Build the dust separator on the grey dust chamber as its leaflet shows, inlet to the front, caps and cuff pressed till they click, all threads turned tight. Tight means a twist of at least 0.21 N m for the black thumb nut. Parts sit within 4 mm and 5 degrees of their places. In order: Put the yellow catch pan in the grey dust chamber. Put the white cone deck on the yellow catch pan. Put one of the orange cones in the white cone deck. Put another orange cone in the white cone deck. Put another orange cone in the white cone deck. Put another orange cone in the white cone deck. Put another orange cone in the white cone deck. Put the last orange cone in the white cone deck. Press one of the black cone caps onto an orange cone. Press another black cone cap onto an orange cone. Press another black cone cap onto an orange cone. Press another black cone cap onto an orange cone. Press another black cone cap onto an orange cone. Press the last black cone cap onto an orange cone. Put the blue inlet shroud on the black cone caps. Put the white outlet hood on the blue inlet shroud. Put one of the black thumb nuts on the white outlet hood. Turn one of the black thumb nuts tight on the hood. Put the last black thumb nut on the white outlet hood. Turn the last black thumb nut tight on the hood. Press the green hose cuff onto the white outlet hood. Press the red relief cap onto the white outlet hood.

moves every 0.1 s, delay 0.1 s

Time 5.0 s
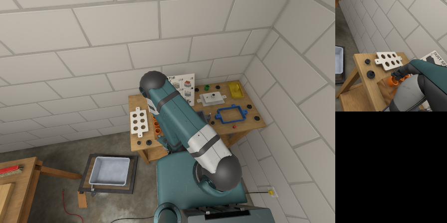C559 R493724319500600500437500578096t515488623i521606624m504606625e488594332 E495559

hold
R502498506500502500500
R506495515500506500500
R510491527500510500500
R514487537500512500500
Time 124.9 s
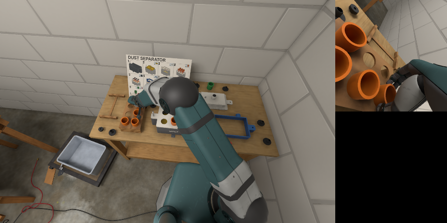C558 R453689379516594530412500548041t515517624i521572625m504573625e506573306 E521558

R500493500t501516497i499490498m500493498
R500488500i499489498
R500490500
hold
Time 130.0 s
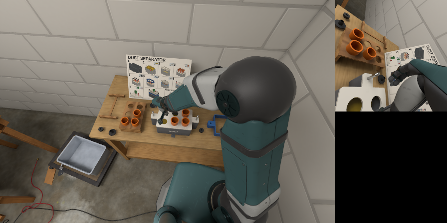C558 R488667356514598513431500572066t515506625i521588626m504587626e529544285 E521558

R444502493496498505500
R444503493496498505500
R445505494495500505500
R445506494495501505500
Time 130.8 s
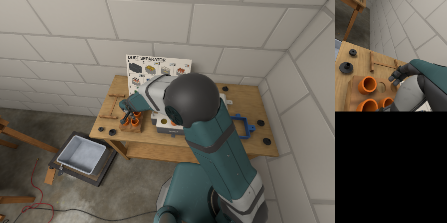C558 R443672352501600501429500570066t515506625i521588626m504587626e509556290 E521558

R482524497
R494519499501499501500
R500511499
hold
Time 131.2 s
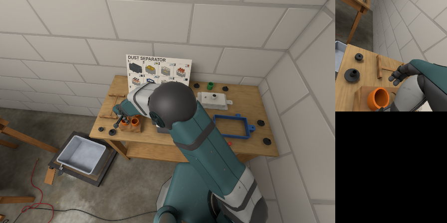C558 R434681351501600500427501568066t515506625i521588626m504587626e502564293 E521558

hold
hold
R500507500t500505500i500496500m500495500
R499515500
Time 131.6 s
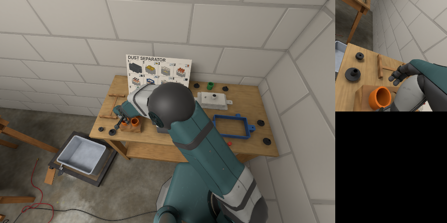C558 R434682350500600500427500568066t515506625i521588626m504587626e501564293 E521558

R499517500t500505500i500496500m500495500
R500514500t500501500i499500500m500499500
Rt500506500i500497500m500498500
Rt500502500i500499500
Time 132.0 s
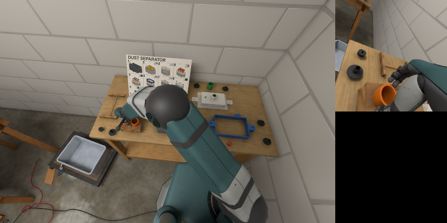C558 R434688350500600500427500568057t515511625i521584626m504582626e499568295 E521558

R500500500t500507499i500495499m500497499
Rt500504500i500495500m500495500
Rt500504500i500495500m500495500
Rt500503500i500495500m500495500
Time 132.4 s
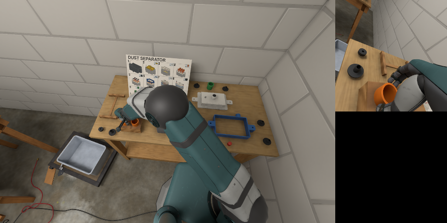C558 R434689350500600500427500568048t515516624i521580625m504579625e499568295 E521558

Rt500504500i500495500m500495500
Ri500495500m500495500
Rt500499500i500495500m500499500
Rt500502500i500499500m500499500
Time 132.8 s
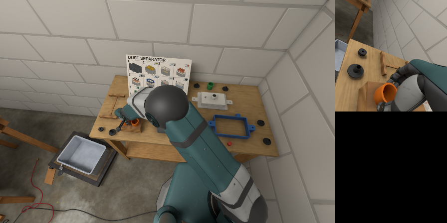C558 R434689350500600500427500568040t515518625i521574625m504574626e499568295 E521558

Rt500508499i500497499m500498499
Rt501515498i500494499m500496499
Rt501516497i500492498m500495498
R500496500t501515497i500491498m500493498
R500490500i499490498
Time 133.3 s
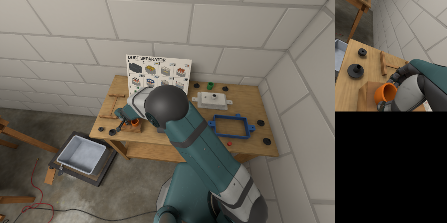C558 R434689350500600500427500568038t516520624i521573625m504574625e499568295 E521558

R500488500
hold
R500498500
hold
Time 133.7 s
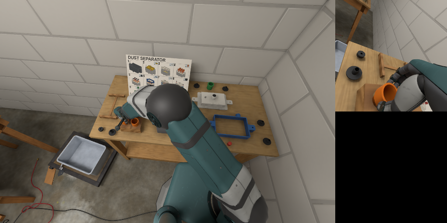C558 R434685350500600500427500568038t516520624i521572625m504573625e500566294 E521558

hold
R501489499
R501477499
R503463500
R507456500500501500500
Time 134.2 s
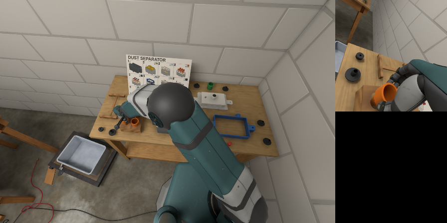C558 R434681350500600500427500568038t516520624i521572625m504573625e502564293 E521558

R521457499500503500500
R536463499499505500500
R548473498499506499500
R553483498500507499500
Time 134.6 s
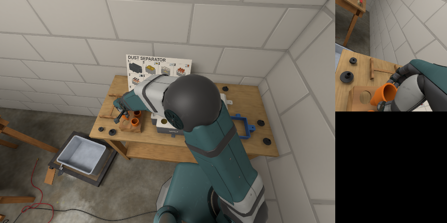C558 R442664350499600500429499571038t516520624i521572625m504573625e512552286 E521558

R556491499500508500500
R558495499500509500500
R559497499499510499500
R559500499499510499500
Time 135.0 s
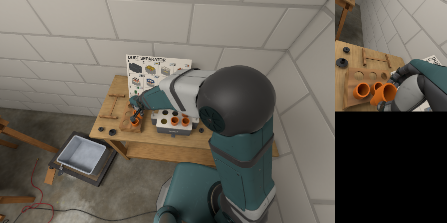C558 R464659349499600501438499578038t516520624i521572625m504573625e524543280 E521558

R558506500500510499500t499515497m501494499
R555512500500510499500
R541522500500508499500
R525531501500505499500
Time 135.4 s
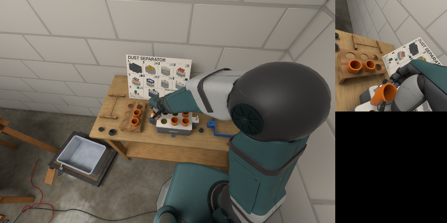C558 R487661348500600500450500586038t515520624i521572625m504574625e533539277 E521558

R512537501
R505536501
R502530501
R501522501t501511498i500493499m500495499
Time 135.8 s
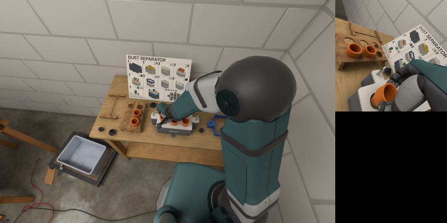C558 R493675348500600500453500589038t514520624i521572625m504574626e530544287 E521558

R501512500t500504500i500498500m500498500
Rt500499500i500501500m500501500
Rt500497500i500503500m500503500
Rt500495500i500505500m500505500
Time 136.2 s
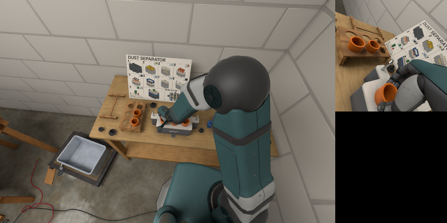C558 R494681348500600500453500589040t514519625i521573625m504574626e527548291 E521558

R500500500t500494500i500507500m500506500
Rt501496500i500505500
Rm500502500
hold
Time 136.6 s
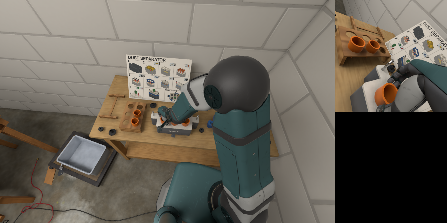C558 R494681348500600500453500589052t514514625i521580625m504581626e527548292 E521558

hold
R500490500t500495500i500505500m500505499
R498478501t500492500i500507500m500507499
R490468503500499500500t500493500
R480467507500496500500m500503500
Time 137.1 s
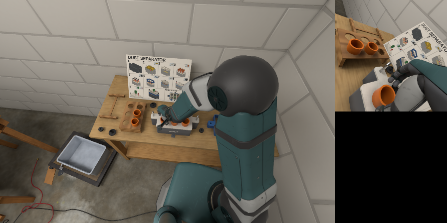C558 R493676348500600500453500589060t515510625i521584625m504585625e529546288 E521558

R465476513501491498500
R453489517502487497500
R448501519503486497500
R447508518503487497500
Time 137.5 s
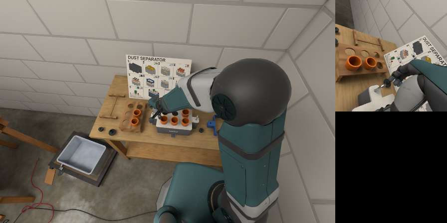C558 R480667353503600502444500583067t515506625i521587625m504588625e527544285 E521558

R448512517503488497500
R449516517503488497500
R458522514503491498500
R469527510502495500500
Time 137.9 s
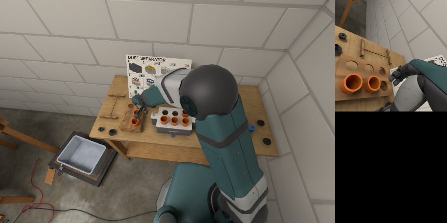C558 R459671361507600506430501571067t515506625i521587625m504588625e515554293 E521558

R483525505501498501500
R493520501
R499512499
hold
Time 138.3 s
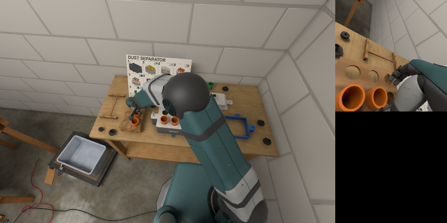C558 R451681364508599507426501567067t515506625i521587625m504588625e509562298 E521558

hold
hold
R500508500t500505500i500495500m500495500
R500516500
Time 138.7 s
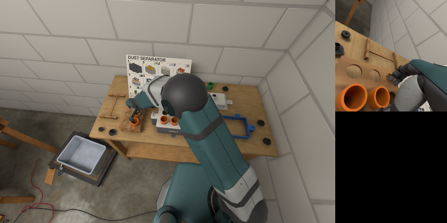C558 R451682364507599508426500568067t515506625i521587625m504588625e508563298 E521558

R500518500i500495500m500495500
R501514500i500498500m500499500
R501508499t500507500i500496500m500498500
Rt500502500i500498500m500499500
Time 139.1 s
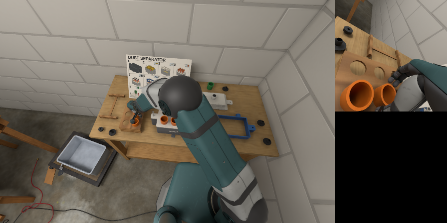C558 R451688364507599508426500568057t515510625i521582625m504583625e506567301 E521558

R500500500t500507500i500495500m500496500
Rt500504500i500495500m500495500
Ri500495500m500495500
Rt500504500i500495500m500495500
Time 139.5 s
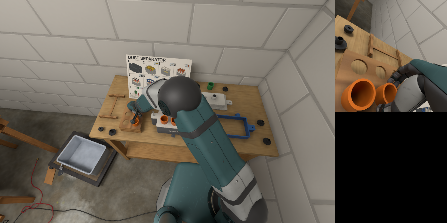C558 R451689364507599508426500568047t515516625i521577625m504580625e506567301 E521558

Rt500504500i500495500m500495500
Rt500504500i500495500m500495500
Rt500499500i500501500m500495500
Rt500504499i500498499m500500499
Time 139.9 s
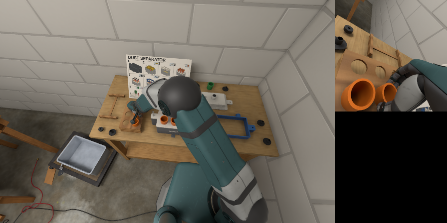C558 R451689364507599508426500568040t515518625i521573626m504573626e506567301 E521558

Rt501511498i500494499m500499499
Rt501515497i500491498m500498499
Rt501511498i500493499
R500499500m500496499
R500493500t500510498i499493499
